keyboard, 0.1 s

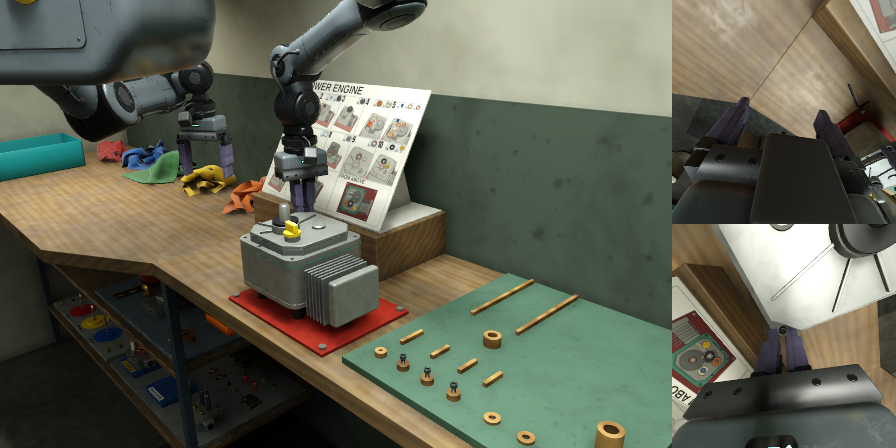R -80 376 1119, 0 100 -1, -89 -1 -45, 13. L -303 328 1286, 0 100 0, 94 0 -35, 94. Base. Camera 521, -1 34 94, 100 4 0

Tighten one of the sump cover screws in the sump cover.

R> d1 w1 e6 x6
